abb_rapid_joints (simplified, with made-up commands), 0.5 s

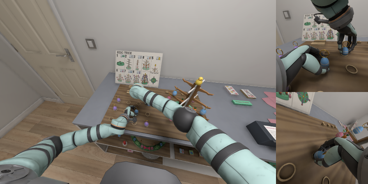R joints 74 -3 -63 41 71 -123 159, 550 11 34, 0 0 -100, 49 -87 0, 23, tips 13 21 104, 20 56 105, 5 57 105. L joints 24 40 -54 115 1 -69 140, 468 95 30, 45 -56 -70, -86 -48 -17, 23, tips 13 -21 104, 20 -57 105, 5 -56 105. Torso joints 300. Base. Head 10 41. Camera 113 16 582, 70 13 -70, 17 -99 -1
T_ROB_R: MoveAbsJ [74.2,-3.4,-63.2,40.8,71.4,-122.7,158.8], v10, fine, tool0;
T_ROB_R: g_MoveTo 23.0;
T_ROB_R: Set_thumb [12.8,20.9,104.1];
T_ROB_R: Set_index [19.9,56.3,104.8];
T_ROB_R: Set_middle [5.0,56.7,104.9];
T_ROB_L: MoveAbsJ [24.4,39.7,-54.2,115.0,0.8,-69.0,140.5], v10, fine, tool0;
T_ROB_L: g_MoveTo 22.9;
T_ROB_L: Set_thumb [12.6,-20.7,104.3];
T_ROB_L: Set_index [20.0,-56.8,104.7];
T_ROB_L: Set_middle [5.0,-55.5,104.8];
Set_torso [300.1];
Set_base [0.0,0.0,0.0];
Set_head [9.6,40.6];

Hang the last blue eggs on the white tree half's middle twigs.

T_ROB_R: MoveAbsJ [75.6,5.4,-65.2,55.5,72.4,-121.3,147.5], v150, fine, tool0;
T_ROB_R: g_MoveTo 7.1;
T_ROB_R: Set_thumb [13.0,25.2,103.4];
T_ROB_R: Set_index [19.9,53.3,104.6];
T_ROB_R: Set_middle [5.0,54.1,104.6];
T_ROB_L: MoveAbsJ [31.5,37.9,-55.6,123.3,14.4,-78.3,133.4], v200, fine, tool0;
T_ROB_L: g_MoveTo 7.7;
T_ROB_L: Set_thumb [12.8,-25.3,103.7];
T_ROB_L: Set_index [19.3,-53.9,104.2];
T_ROB_L: Set_middle [5.0,-53.0,104.3];
Set_torso [301.3];
